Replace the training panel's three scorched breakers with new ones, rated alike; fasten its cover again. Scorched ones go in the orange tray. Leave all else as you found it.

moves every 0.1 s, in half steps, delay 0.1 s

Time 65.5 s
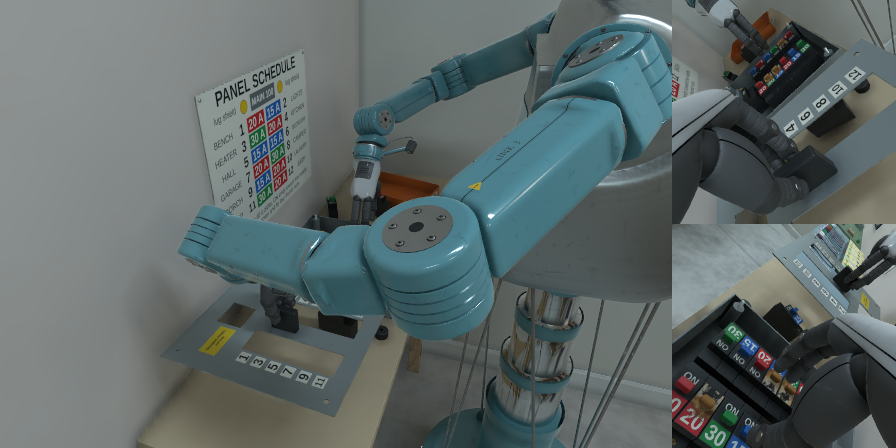C530 R512626461501600500466500406054t515512624i524581625m506582625e566567531 L475621385500600500466500406008t514467625i524444626m506443626e521555328

R478542457 L491578476
R491548482 L499592496
R496540495 L501588502
R500532500 L503568501
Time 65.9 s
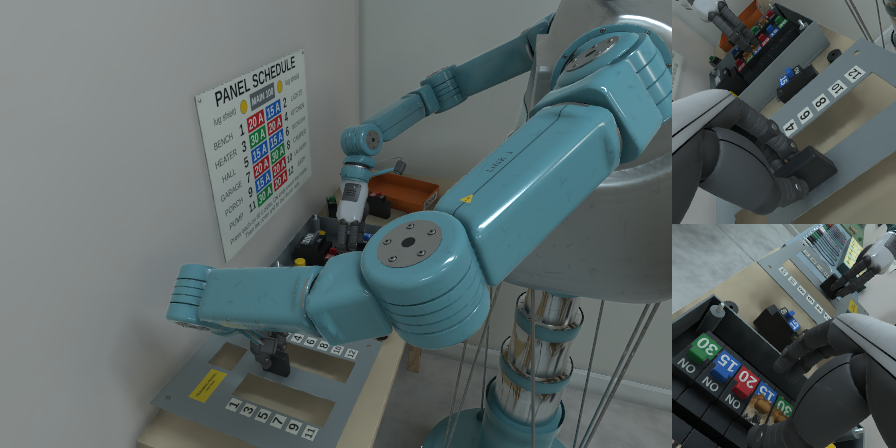C530 R507634453501600500466500406054t515512624i524581625m506582625e564572524 L473638380500600500466500406008t514467625i524444626m506443626e520564335

R501526502 L502548499
R503516501 L500530500
L500520500
hold
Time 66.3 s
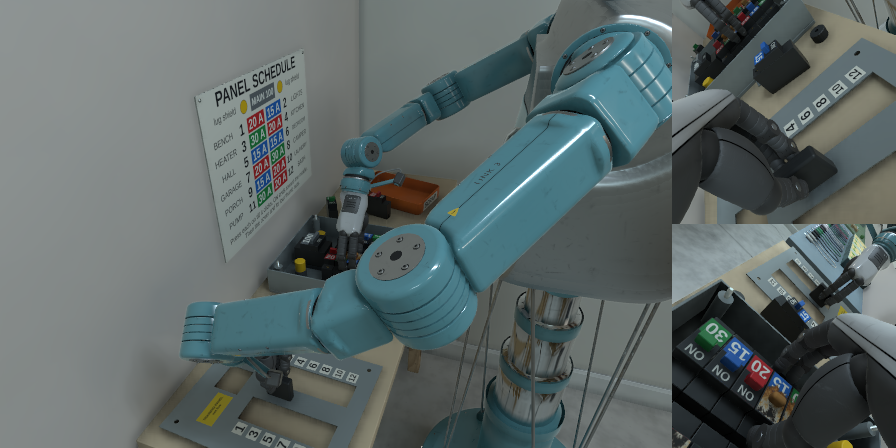C530 R507639453500600500466500406054t515512624i524581625m506582625e564573523 L473649380500600500466500406008t514467625i524444626m506443626e520568339

L500500500
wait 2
R499500498t500506500i500495500m500495500 L500502500t501489497i499506498m500505498
Lt501500500i500501500m500501500
Ri500495500m500495500 L500500500t500501500i500499500m500499500
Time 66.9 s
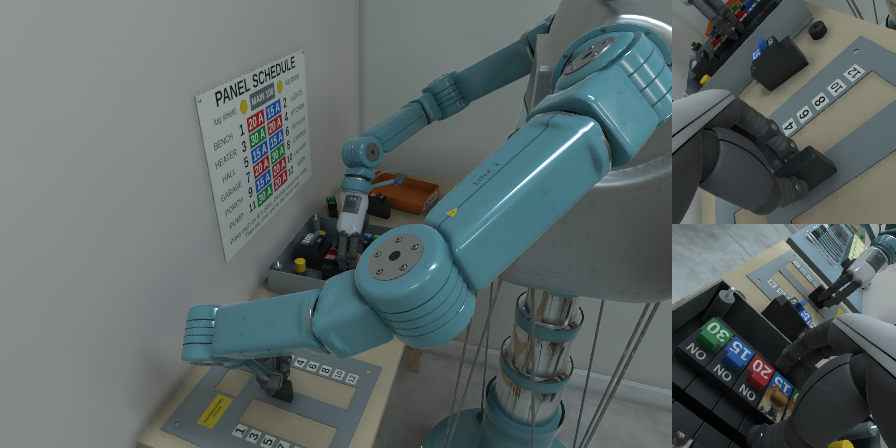C530 R507639453500600500466500406049t515515624i524579625m506579625e564573523 L473649380500600500466500406009t514467625i524444626m506443626e520568339

Rt500504500i500496500m500495500 L499496498t500501500i500498500m500498500
Rt500504500i500496500m500495500 L501482497t500501500i500497500m500497500
R500498500i500496500m500495500 L500462500t500502500i499497500m500497500
Rt500506499i500498500m500497499 L500436500t500507499i499490499m500492499
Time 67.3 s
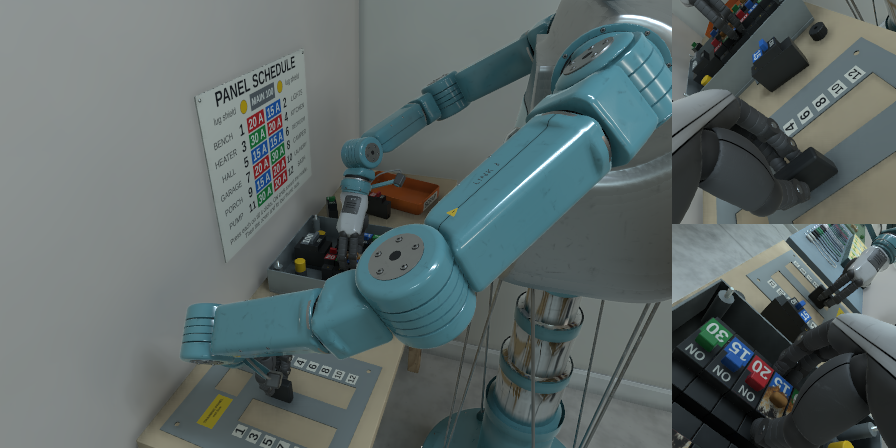C530 R507639452500600500466500406041t515518624i524574625m506574626e564573523 L473647380500600500466500406014t514469625i524441626m506440626e520566337

Rt502521495i499491498m500491497 L501418504500502500500t501511499i500486499m500488499e501454463
R501494502t503535489i498484496m500484494 L512422515500510500500t501515500i500483499m500484500
R501488502t503537487i498482495m500482493 L521440528500520500500t500514500i500485500m500485500
R500482500t504537487i498480495m499480493 L529468538502528499500t500508500
